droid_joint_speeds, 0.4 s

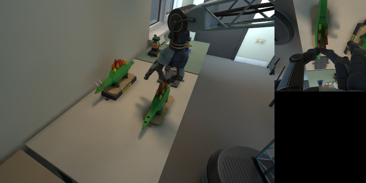R joints -46 58 -78 102 -127 -63 155, 727 -84 195, 5 -20 -98, 94 -34 11, 0, tips 0 -11 174, 30 94 177, 0 10 177, -30 95 176. Torso joints 481. Base. Camera 808 509 569, 8 -79 -61, -99 -12 2

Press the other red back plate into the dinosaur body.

[0.00, 0.00, 0.00, 0.00, 0.00, 0.00, 0.00, 1.00, 0.000, 0.000, 0.000, 0.000, 0.000, 0.000, 0.000, 0.000, 0.000, 0.000, 0.000, 0.000, 0.000, 0.000, 0.000, 0.000]
